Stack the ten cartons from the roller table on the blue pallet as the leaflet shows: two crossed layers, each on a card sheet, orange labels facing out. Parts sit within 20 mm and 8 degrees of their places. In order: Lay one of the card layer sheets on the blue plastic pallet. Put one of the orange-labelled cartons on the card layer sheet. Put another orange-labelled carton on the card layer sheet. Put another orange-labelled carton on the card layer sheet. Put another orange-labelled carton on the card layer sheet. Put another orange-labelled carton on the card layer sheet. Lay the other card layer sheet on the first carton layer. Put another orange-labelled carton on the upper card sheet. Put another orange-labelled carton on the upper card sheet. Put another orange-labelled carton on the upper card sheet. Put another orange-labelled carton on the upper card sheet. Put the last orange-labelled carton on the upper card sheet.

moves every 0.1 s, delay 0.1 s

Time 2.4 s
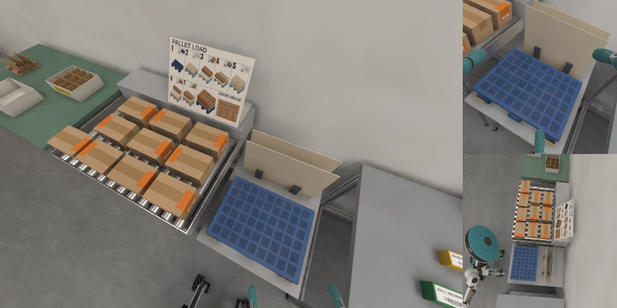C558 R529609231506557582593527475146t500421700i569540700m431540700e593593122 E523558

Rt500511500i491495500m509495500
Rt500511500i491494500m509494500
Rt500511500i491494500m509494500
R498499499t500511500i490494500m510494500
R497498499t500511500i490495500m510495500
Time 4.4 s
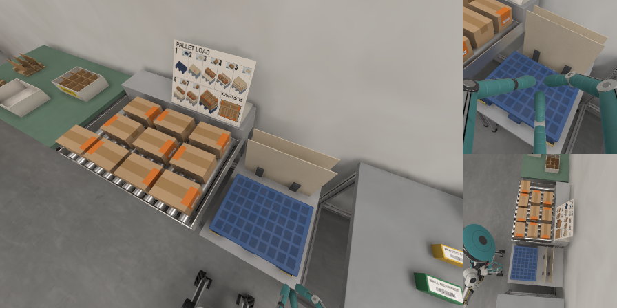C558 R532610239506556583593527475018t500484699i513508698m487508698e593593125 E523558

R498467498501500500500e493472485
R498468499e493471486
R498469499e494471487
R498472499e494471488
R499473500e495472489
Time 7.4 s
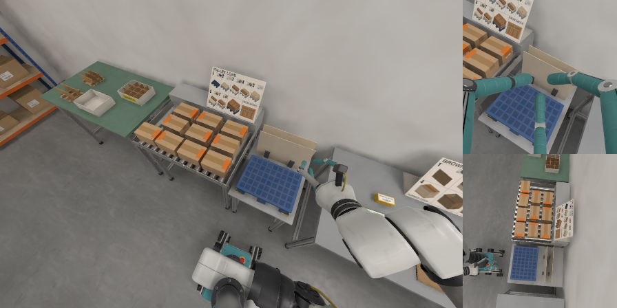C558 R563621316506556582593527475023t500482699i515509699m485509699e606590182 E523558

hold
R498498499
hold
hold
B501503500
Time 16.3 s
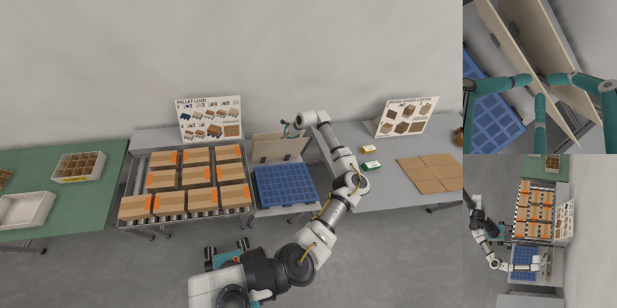C557 R587723428495593537581481556023t500482699i515509699m485509699e615658315 E488557

R497534501
R498529501
R498524501
R499519499
R499511499
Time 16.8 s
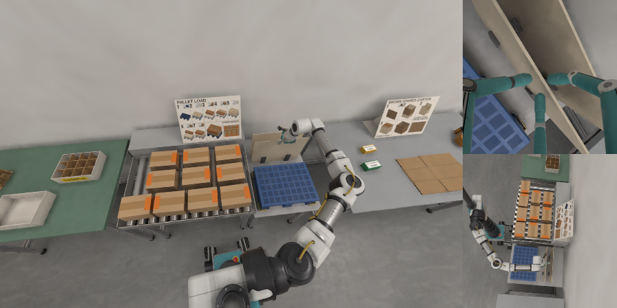C557 R586736429495593537581481556023t500482699i515509699m485509699e614663315 E488557

hold
hold
Rt500502500i498499500m502499500
Rt500504500i496497500m504497500
Rt500504500
Rt500504500i496498500m504498500
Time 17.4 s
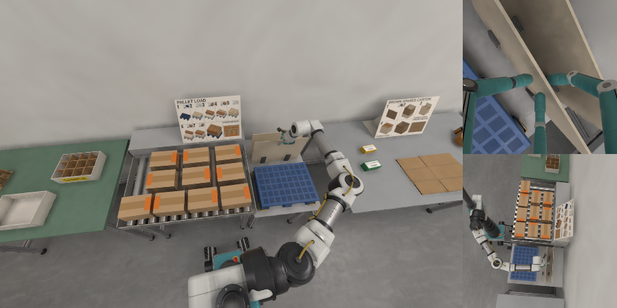C557 R586738429495593537581481556019t500484699i513508699m487508699e614664315 E488557

Rt500504500i496498500m504498500
Rt500504500i496498500m504498500
Rt500504500i496497500m504498500
Rt500504500i501500500m504497500
Rt500505500i500500499m505497499
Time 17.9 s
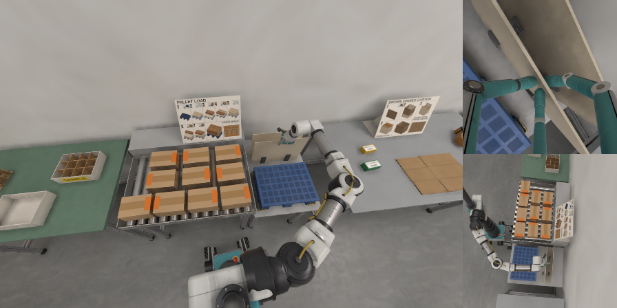C557 R586737429495593537581481556007t500491699i509505700m492505700e614663315 E488557

Rt500505500i500500499m505497500
Rt500505500m504498500
Rt500504498i493496497m506497497
Rt500508496i486492495m512493494
Rt500512494i481489492m518490491
hold
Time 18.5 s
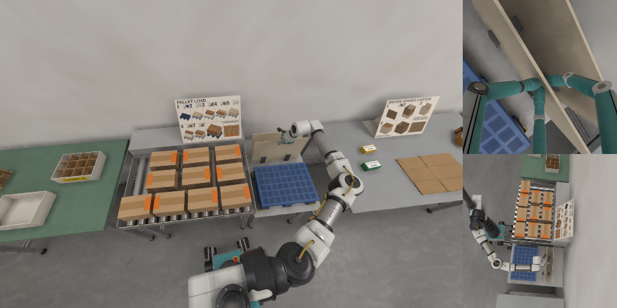C557 R586738429495593537581481556001t500496698i510506699m495502699e614664315 E488557

Rt500512495i481490492
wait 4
R499497499
hold
hold
hold
R499485498
R499471498
R499456498
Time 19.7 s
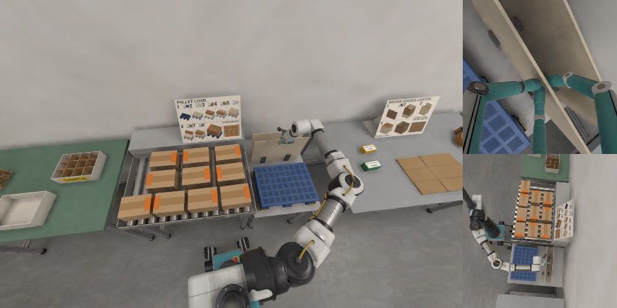C557 R586733429495593537581481556001t500496698i510506699m495502699e614662315 E488557

R499450497
R500448492
R500450485
R502458472
R504468462
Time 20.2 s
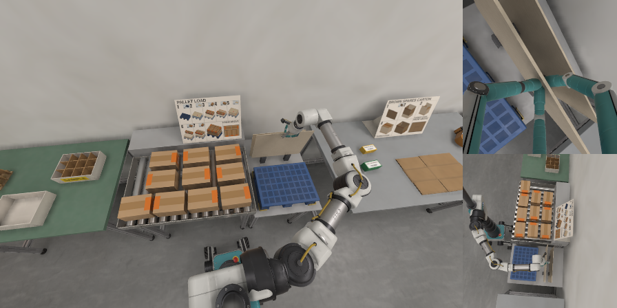C557 R587713424495593537581481556000t500496698i509505699m495502699e617656312 E488557

R504478460
R503484466
R500491479i484490493
R499496490
hold
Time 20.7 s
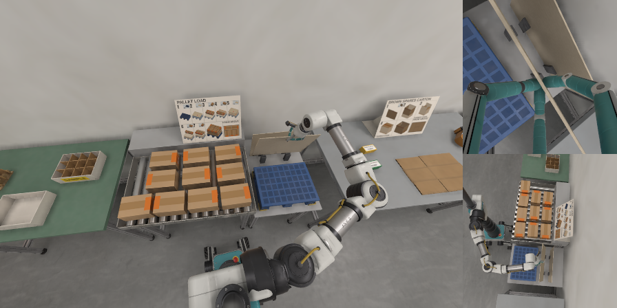C557 R588707413496593538581481556000t500496698i508505699m495502699e624654304 E488557

Ri483490493
hold
R499499496
R500504488
R501511477501499499500
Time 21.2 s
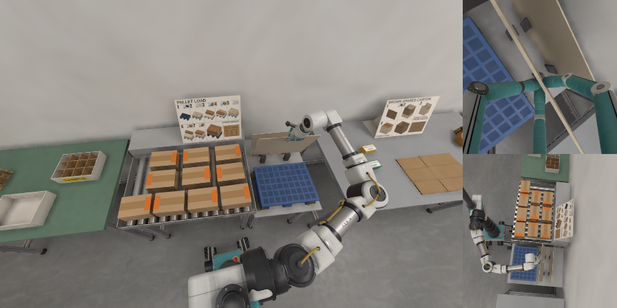C557 R588707411495593537580481556000t500496698i508505699m495502699e625655302 E488557

R503519464502499499500
R504523454503498499500
R504525448503498500500
R505523446503498500500
R504521445
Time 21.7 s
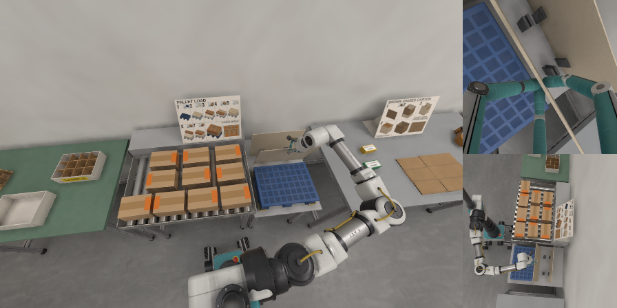C557 R590718393496591541579478557000t500496698i508505699m495502699e635656284 E488557

R505519445502499500500
R504517446503499501500
R504515448503500501500e512496445
R504515449503500501500e508498446
R504515451503500501500
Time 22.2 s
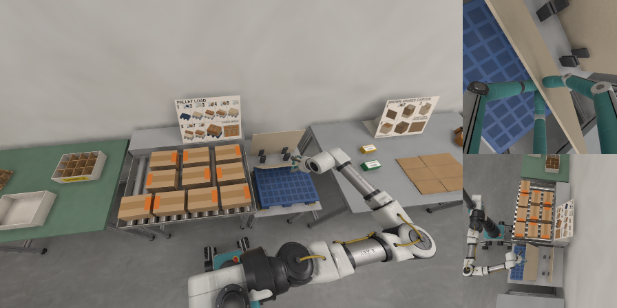C557 R593726371495589546579475556000t500496698i508505699m496502699e641654261 E488557

R504518454503500501500
R503522457503500501500
R503526462503500501500
R502531466503500501500
R502533469503500501500
